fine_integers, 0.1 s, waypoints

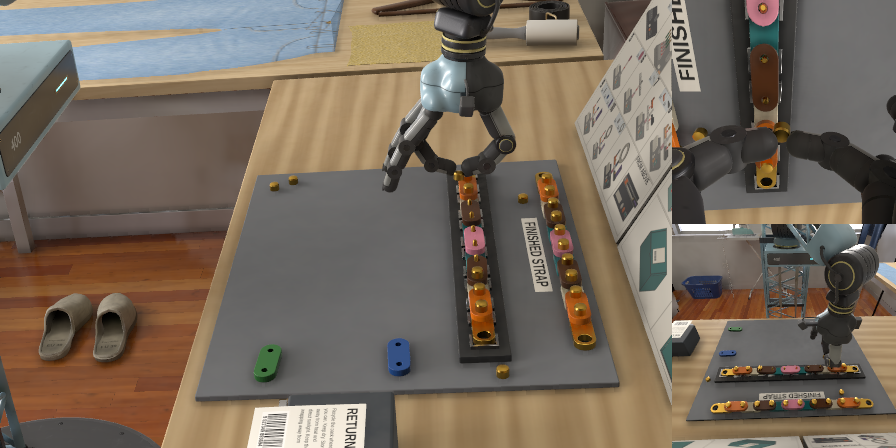R 738 105 839, -8 0 -100, -100 2 8, 6, tips 0 -17 158, 30 94 176, 0 12 160, -30 97 176. Camera 714 -1305 1512, -10 88 -47, 99 6 -9
73782,10476,83918,21633,-22023,-904,599,0,-1739,15841,3034,9450,17650,0,1191,16007,-3034,9711,17565

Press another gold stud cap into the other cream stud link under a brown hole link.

75192,9087,83276,21718,-21973,-798,0,0,-220,14838,3034,9499,17618,0,-1044,14493,-3034,9672,17559
